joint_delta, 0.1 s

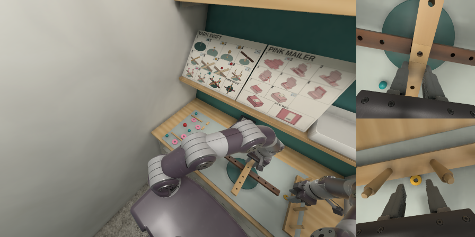R joints 15 49 21 78 1 33 -107, 503 -310 59, 0 1 -100, -100 -1 0, 41. L joints -31 49 23 61 0 47 32, 495 -70 101, 0 0 -100, -2 100 0, 29. Torso joints 800. Base. Camera 0 53 813, 47 46 -75, 70 -72 0

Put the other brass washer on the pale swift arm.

L500511501494500493500471 B500500500
